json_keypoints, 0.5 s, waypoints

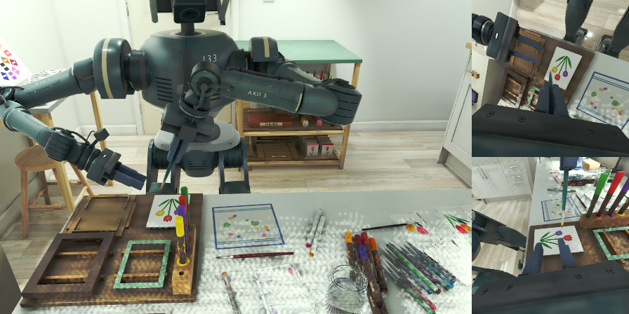R 291 -125 103, 3 87 -50, 99 4 13, 30. L 334 -23 199, -9 -39 -91, -15 91 -38, 7. Base. Camera 1084 92 601, -88 4 -48, 4 100 0
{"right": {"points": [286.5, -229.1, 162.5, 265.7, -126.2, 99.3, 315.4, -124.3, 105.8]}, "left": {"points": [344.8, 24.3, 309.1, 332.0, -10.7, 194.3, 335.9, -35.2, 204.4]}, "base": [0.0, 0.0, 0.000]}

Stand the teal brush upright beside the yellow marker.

{"right": {"points": [324.6, -261.2, 222.6, 312.2, -147.8, 177.6, 355.8, -144.5, 202.0]}, "left": {"points": [369.3, 86.7, 312.0, 351.5, -2.8, 233.4, 358.7, -14.9, 248.3]}, "base": [-0.1, 0.0, 0.000]}
